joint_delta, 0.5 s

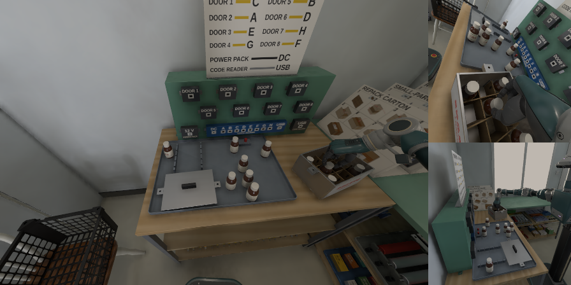R joints 65 70 -61 60 116 -84 -82, 521 -467 104, 0 0 -100, 38 92 0, 12, tips 16 28 124, 16 64 126, 7 45 63, -11 43 56, -22 42 51. Torso joints 673. Base. Camera 135 -2 579, 73 3 -69, 4 -100 0

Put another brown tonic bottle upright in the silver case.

R499500500501500501500507t500495500i500505500m500500500r500500500l501499500 B500500500
